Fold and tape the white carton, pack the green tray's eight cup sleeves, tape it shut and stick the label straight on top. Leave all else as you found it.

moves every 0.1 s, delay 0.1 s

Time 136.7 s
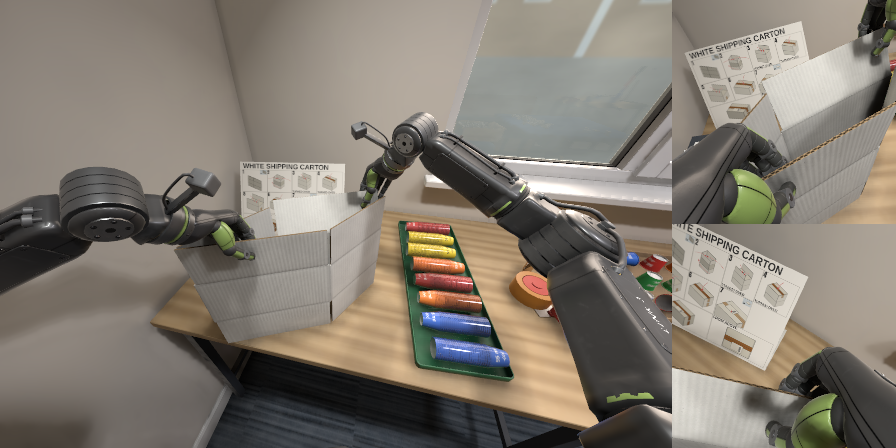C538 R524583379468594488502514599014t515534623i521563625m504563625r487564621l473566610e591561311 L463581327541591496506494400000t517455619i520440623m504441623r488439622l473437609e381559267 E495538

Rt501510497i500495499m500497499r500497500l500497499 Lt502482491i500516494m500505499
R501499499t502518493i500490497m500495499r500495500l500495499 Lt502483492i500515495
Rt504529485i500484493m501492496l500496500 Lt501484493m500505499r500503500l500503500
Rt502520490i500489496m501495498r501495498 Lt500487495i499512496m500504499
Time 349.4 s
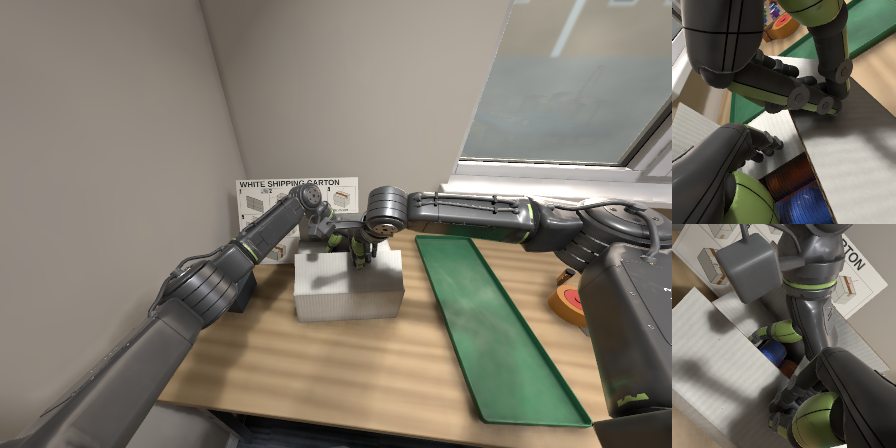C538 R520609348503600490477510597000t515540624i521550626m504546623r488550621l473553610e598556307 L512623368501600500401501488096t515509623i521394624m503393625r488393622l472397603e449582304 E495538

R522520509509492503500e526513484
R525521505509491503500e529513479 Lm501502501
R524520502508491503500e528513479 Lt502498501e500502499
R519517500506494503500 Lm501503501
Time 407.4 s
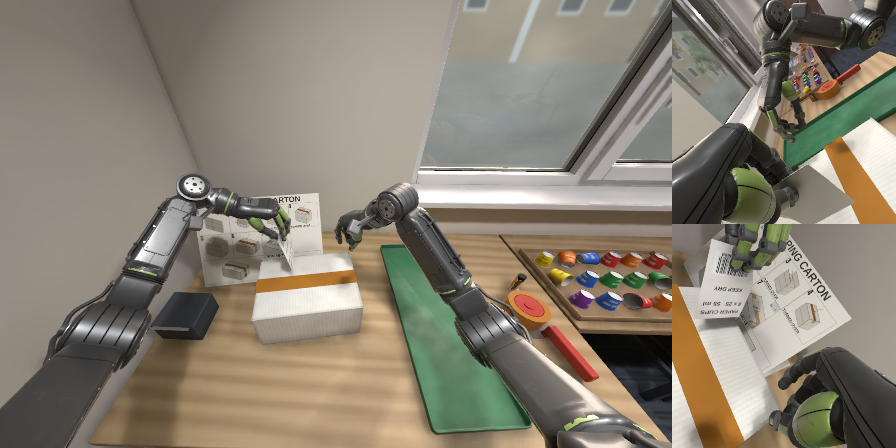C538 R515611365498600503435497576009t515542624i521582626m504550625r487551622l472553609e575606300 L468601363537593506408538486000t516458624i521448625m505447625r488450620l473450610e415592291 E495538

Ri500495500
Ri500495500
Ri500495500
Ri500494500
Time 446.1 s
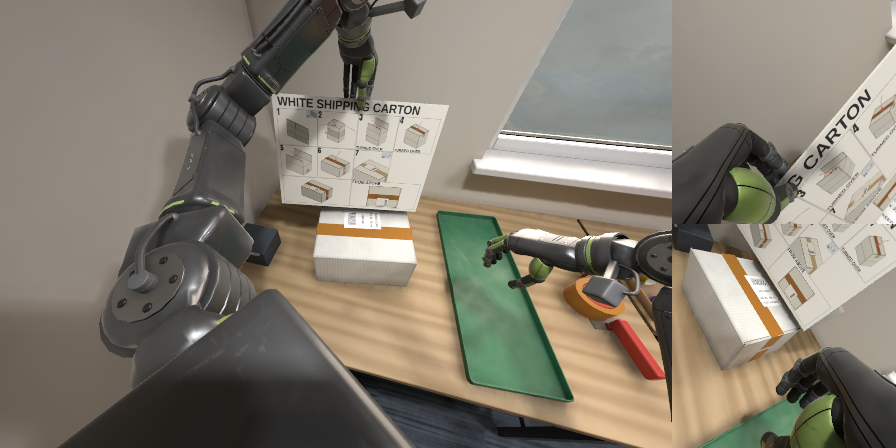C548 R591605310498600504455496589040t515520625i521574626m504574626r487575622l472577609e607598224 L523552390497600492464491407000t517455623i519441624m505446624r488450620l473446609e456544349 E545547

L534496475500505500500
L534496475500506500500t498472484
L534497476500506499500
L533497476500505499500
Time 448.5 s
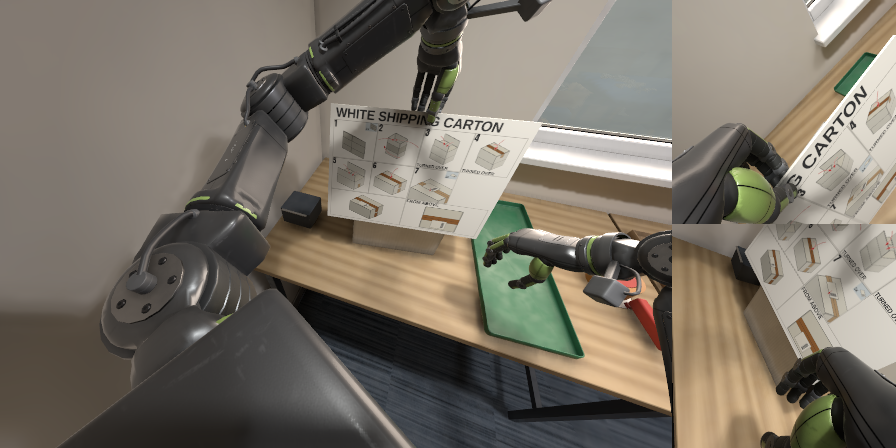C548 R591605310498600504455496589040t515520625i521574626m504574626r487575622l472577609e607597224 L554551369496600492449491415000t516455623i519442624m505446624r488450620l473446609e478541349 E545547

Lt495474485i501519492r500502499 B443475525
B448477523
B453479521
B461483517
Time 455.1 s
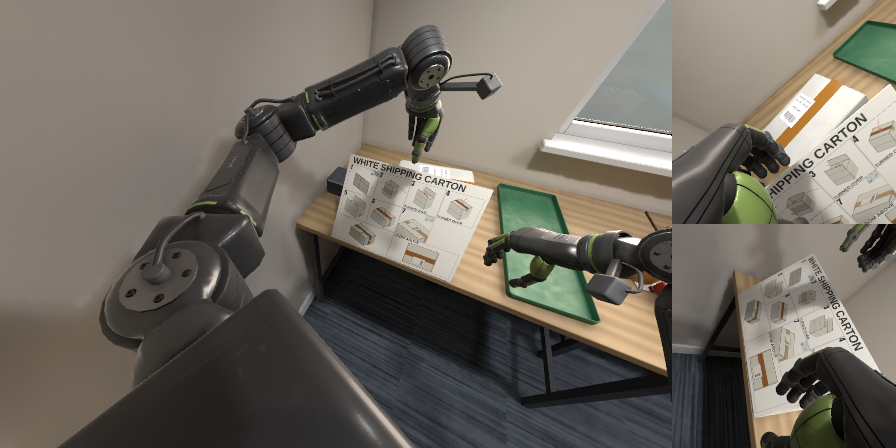C548 R591604310498600504454495589040t515520625i521574626m504574626r487575622l472577609e607597225 L556573375500600497446497416056t515489624i521418625m504418625r488417622l473415609e472553351 E545547

hold
hold
hold
hold
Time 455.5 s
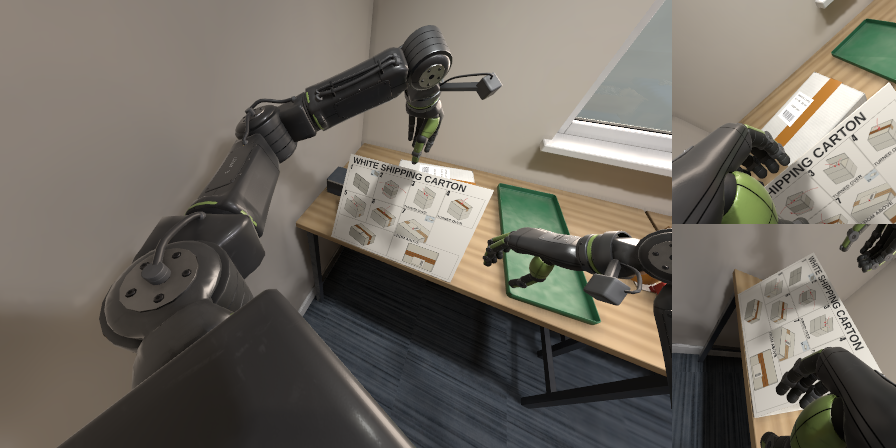C548 R591604310498600504454496589040t515520625i521574626m504574626r487575622l472577609e607597225 L556574375499600496446496416056t515489624i521418625m504418625r488417622l473415609e472553351 E545547

hold
hold
hold
hold
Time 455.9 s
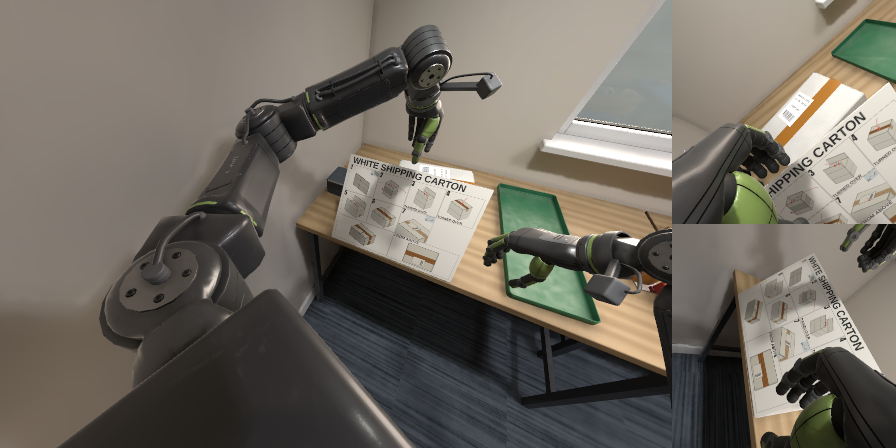C548 R591604310498600504455496589040t515520625i521574626m504574626r487575622l472577609e607597225 L556573375499600496446496416056t515489624i521418625m504418625r488417622l473415609e472553351 E545547

hold
hold
hold
hold
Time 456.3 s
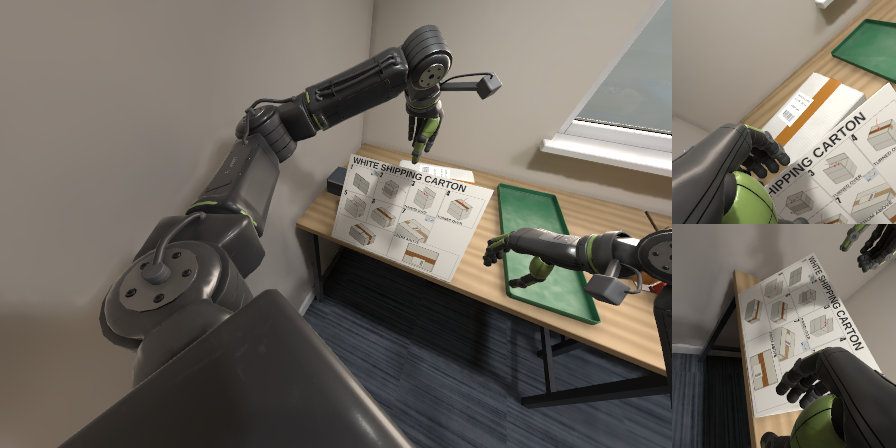C548 R591604310498600504455496589040t515520625i521574626m504574626r487575622l472577609e607597225 L556574375499600496446496416056t515489624i521418625m504418625r488417622l473415609e472553351 E545547

done
